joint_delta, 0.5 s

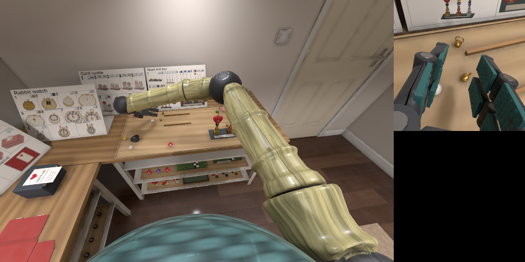R joints 97 -2 70 77 57 90 113, 881 179 102, 63 -38 -67, -51 -86 1, 38. Torso joints 576. Base. Head -7 45. Camera 131 -9 652, 70 -9 -71, -12 -99 0

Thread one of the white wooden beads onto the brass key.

R486472499449491476486500 B500500500
